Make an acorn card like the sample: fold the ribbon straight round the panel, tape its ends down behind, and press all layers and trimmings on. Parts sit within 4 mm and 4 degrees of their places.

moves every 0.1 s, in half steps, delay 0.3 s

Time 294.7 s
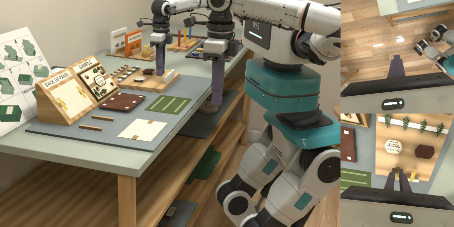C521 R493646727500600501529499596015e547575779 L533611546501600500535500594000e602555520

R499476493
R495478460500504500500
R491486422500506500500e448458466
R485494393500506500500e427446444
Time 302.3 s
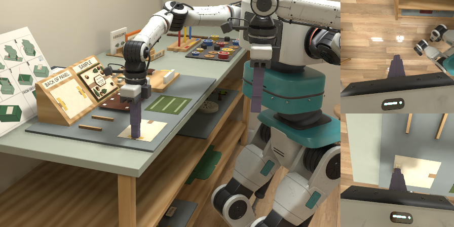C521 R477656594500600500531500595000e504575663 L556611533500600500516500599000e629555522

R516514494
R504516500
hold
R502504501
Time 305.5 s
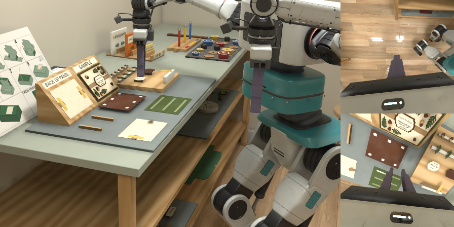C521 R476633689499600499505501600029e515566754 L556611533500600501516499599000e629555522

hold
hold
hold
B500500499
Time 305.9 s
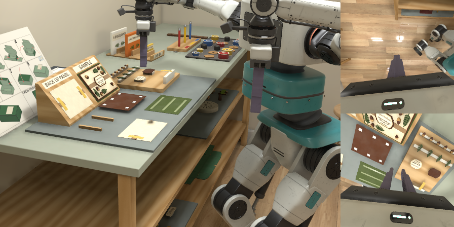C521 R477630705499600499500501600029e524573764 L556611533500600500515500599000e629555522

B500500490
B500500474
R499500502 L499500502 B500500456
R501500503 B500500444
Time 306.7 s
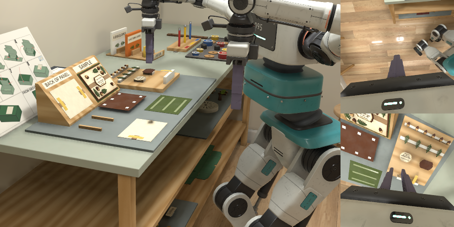C521 R484630721500600500512500599029e537572773 L542611540500600500527500596000e613555520

B500500475
R499500497 L501500498
R497500496 L504500497
hold
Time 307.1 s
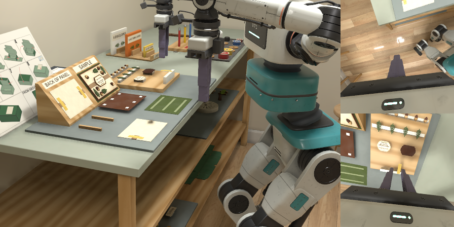C521 R497630741500600500528500596029e558573783 L524611553501600500543500590000e590555521

L500500500
hold
hold
hold
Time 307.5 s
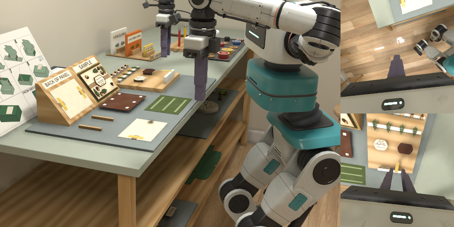C521 R498630742500600500530500595029e560572784 L523611554501600500544500590000e589555521

R500518500
R498536499
R498546499
R500546500
R500536500
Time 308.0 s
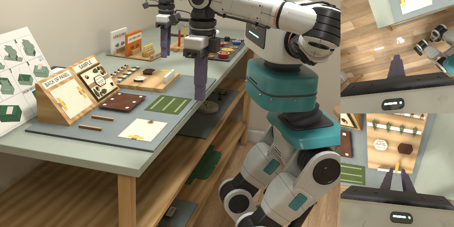C521 R498631742500600500530500595029e560573784 L523611554500600500544500590000e589555521

R500522500
R500510500
hold
hold
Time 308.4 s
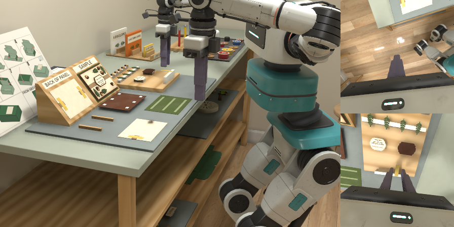C521 R498640742500600500530500595029e560575784 L522611554501600500544500590000e589555521

hold
R500512500
R500522500
R500520500
R498510499500498500482
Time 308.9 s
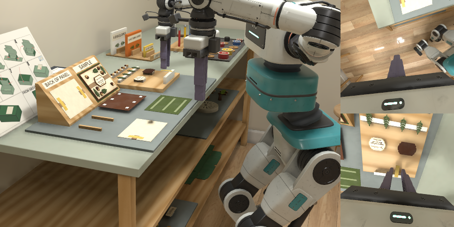C521 R498642742500600500530500595029e560575784 L522611554501600500544500590000e589555521

R500504500
hold
hold
hold
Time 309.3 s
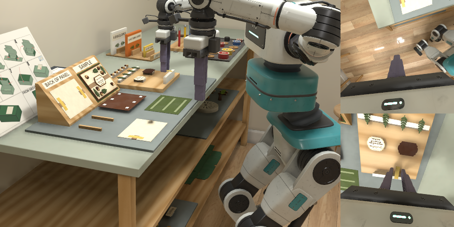C521 R498645741500600500529500596029e560575784 L522611554501600500544500590000e589555521

hold
hold
hold
R500496500
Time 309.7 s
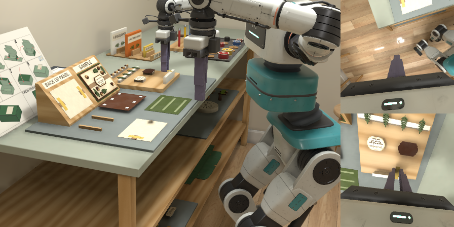C521 R498646742500600500529500596015e560576784 L522611554501600500544500590000e589555521

R500490500
R501480498
R498474490
R493480450
R490492406e440460468
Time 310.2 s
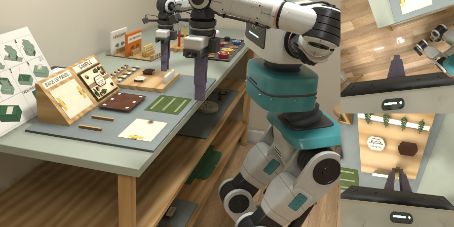C521 R498645742500600500529500596015e560575784 L522611554501600500544500590000e589555521

R486504378e418450449
R484508363498502499500e408452433
R485510357e406460419
R484510354e410468407
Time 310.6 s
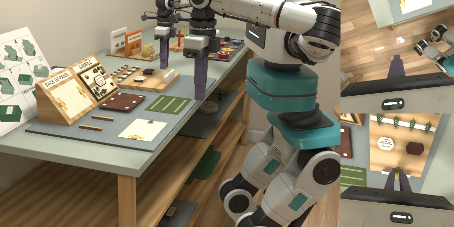C521 R497641734500600500529500596015e553571781 L523611554500600500544500590000e589555521

R484512354e415478396
R484512354497502501500e423484389
R482510353
R482510353
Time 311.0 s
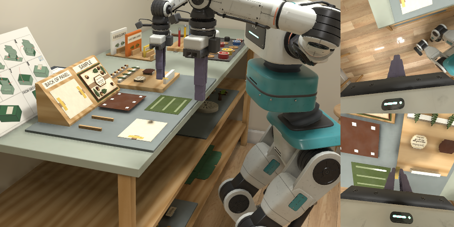C521 R494643700501600501530499596015e532561763 L522611554501600500544500590000e589555521

R481510355
R483510356
R483510356
R483510361499502502500
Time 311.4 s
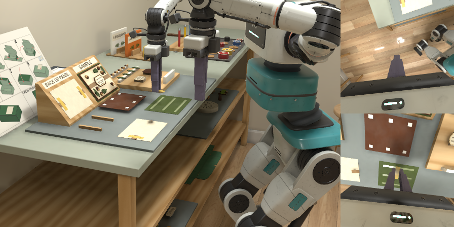C521 R490645669501600501530499595015e517559736 L522611554501600500544500590000e589555521

R484514381
R488520414
R491520455
R494518486
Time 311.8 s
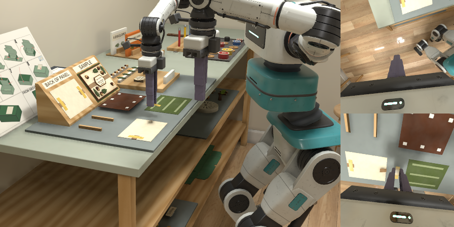C521 R487647638501600501531499595015e511564706 L522611554501600500544500590000e589555521

R496510500497500501500
hold
hold
R500500500
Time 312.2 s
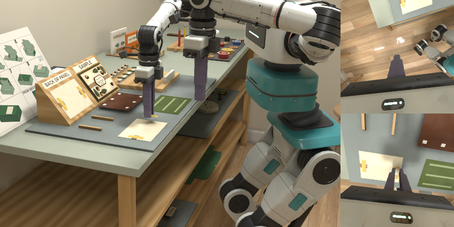C521 R486652626500600501531499595015e512569694 L522611554501600500544500590000e589555521

R500502500
R500514500
R499524502
R499520502
R499510502
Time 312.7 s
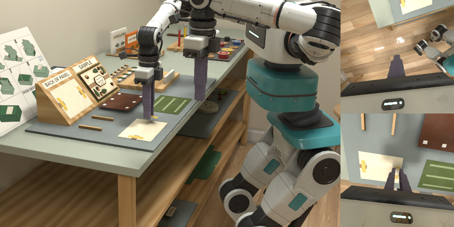C521 R486652626500600500531500595015e512569694 L522611554501600500544500590000e589555521

R500504500
R500502500
hold
hold
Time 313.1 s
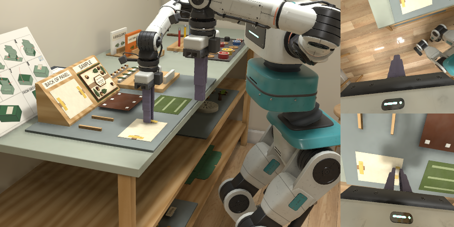C521 R485656626500600500531500595015e512571694 L522611554501600500544500590000e589555521

hold
R500500500500500500510
R500500500500500500507
hold
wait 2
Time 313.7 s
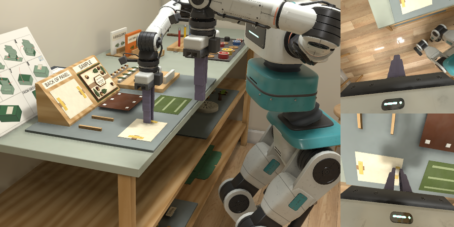C521 R485656626500600500531500595015e512571694 L522611554501600500544500590000e589555521

hold
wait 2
R500498500
R500492500
R503490499
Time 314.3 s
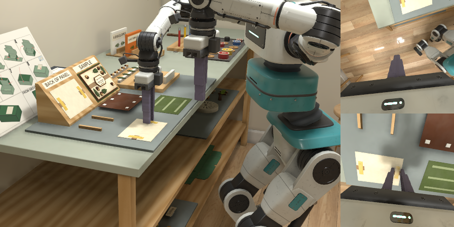C521 R485656626500600500531500595022e512571694 L522611554501600500544500590000e589555521

R510494498
R511498496500500500478
hold
hold
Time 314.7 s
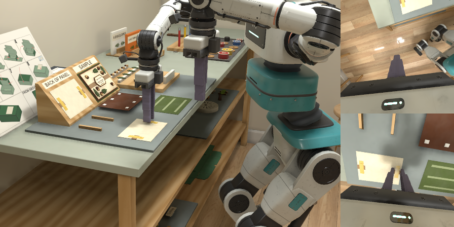C521 R486655626500600500531500595022e512570694 L522611554501600500544500590000e589555521

R500500500
hold
hold
R500506500
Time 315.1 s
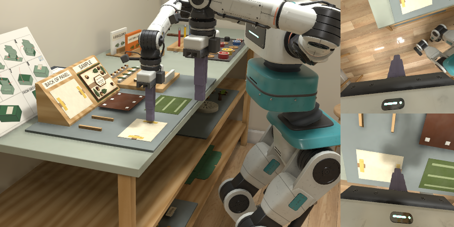C521 R487655626500600500531500595000e512570694 L522611554501600500544500590000e589555521

R500516500
R500518500
hold
R500504500
R500494500
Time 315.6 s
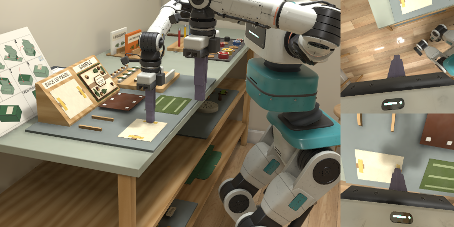C521 R487657626500600500531500595000e512571694 L522611554501600500544500590000e589555521

R511490496
R529494490e504482495
R531504491e504488493
R516514494
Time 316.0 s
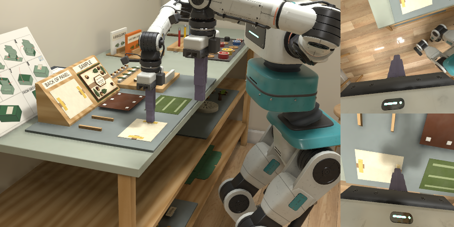C521 R487656626500600500531500595000e512571694 L522611554501600500544500590000e589555521

R503514499
R500510500
R500504500
R500496500
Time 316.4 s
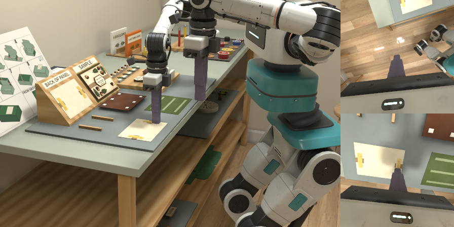C521 R492657624500600500531500595000e513569693 L523611554500600500544500590000e589555521

R479492506
R442492518
R439502521
R467514513
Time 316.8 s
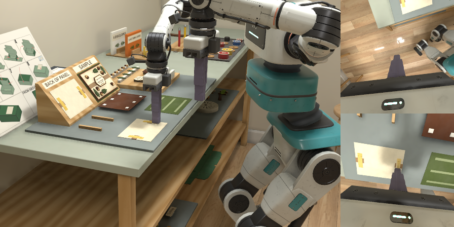C521 R492656624500600500531500595000e513569693 L522611554501600500544500590000e589555521

R492514503
R500510500
hold
hold
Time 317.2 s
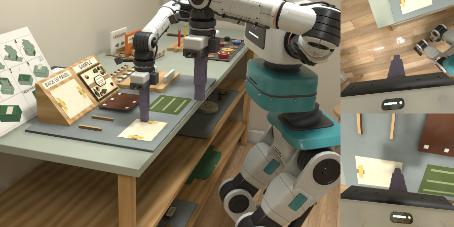C521 R482657627501600500531500595000e512571694 L522611554500600500544500590000e589555521

R500498500
R497488505502496501540
R485476526500472500540
R472472553500444500540
R460474578499422502540
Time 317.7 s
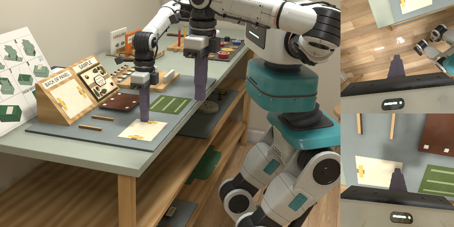C521 R482657627500600500531500595000e512571694 L523611554500600500544500590000e589555521

R455480592500406500540
R451480596500400500540
R451482596500400500539
R453482597500400500500
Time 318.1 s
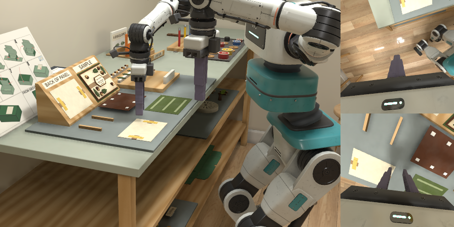C521 R477651638500600500494500600048e511569703 L522611554501600500544500590000e589555521

R455484592500404500500
R463494571502424501500
R475506548502448501500
R488514525503472499500
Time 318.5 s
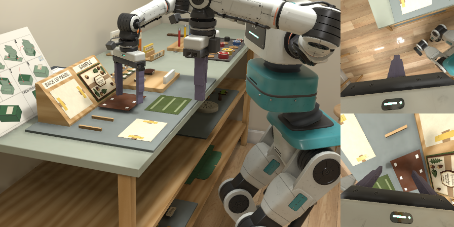C521 R466647659500600499427500569108e511570719 L522611554500600500544500590000e589555521

R496516507
R500512500
hold
hold
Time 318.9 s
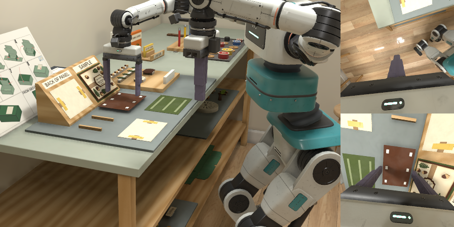C521 R460647670500600500406500534108e511572725 L522611554500600500544500590000e589555521

hold
R501510498
R502522496
R502524496
R501518498
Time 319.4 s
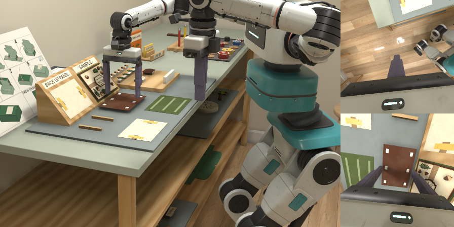C521 R460649671500600500405500532108e511572725 L522611554501600500544500590000e589555521

R500512500
R500508500
hold
R500500500
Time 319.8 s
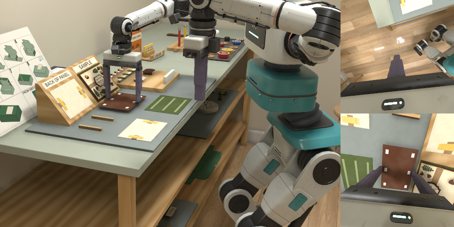C521 R460653670500600501405500533108e511575725 L522611554501600500544500590000e589555521

hold
hold
R500500500499500502486
hold
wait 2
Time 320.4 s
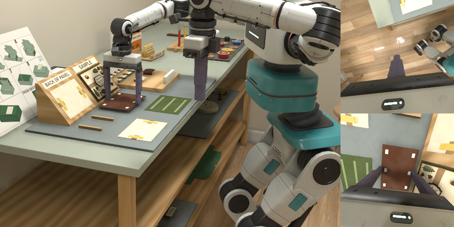C521 R460654670500600501405500533108e511575724 L522611554501600500544500590000e589555521

hold
hold
R500486500
R509474504e503478508
R543470517
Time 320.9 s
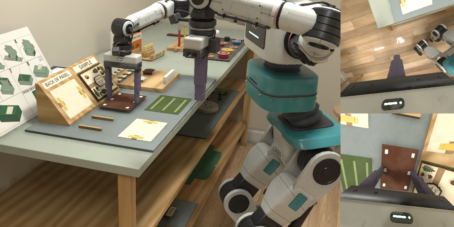C521 R460654670499600500405499533097e511575725 L522611554501600500544500590000e589555521

R582474533
R611476545499498497500
R622480546
R608492539
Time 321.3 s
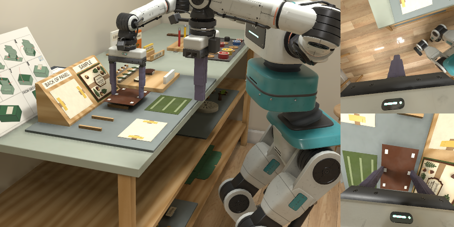C521 R467649673499600500405499532097e512571729 L522611554501600500544499590000e589555521

R581502530
R543512517e514498522
R513516506
R502512501
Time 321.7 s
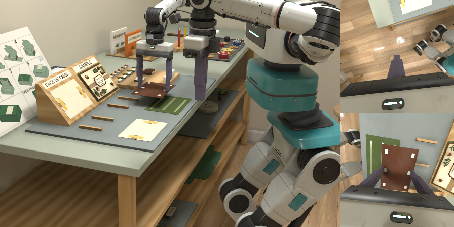C521 R490646682499600499405499532097e520567749 L523611554501600500544499590000e589555521

hold
hold
hold
R508502488
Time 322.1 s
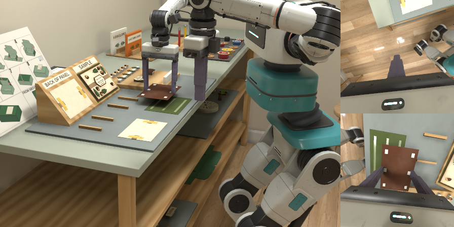C521 R494649683500600500405500532097e522567752 L522611554501600500544500590000e589555521

R518506473
R532510453
R540516441
R534524454
R519528474500502500500
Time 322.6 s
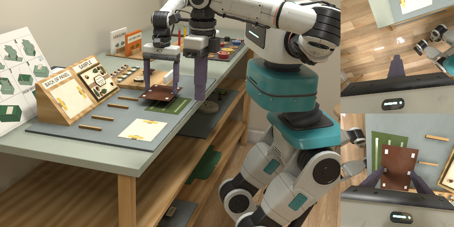C521 R496649680500600500405500532097e521567750 L522611554501600500544500590000e589555521

R508522488
R504514497
hold
hold
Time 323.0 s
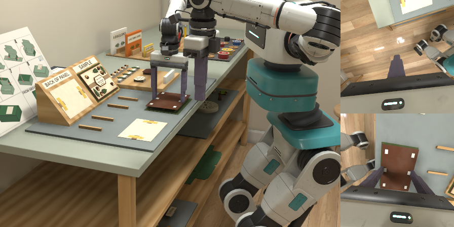C521 R502654671500600500405500532097e517569742 L522611554501600500544500590000e589555521

hold
R498498499
R497500501
R497502501
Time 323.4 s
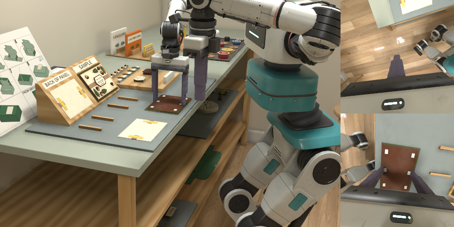C521 R503656671500600500405500532097e516569742 L522611554501600500544500590000e589555521

R499504502500500500510
R500504500500500500508
hold
hold
hold
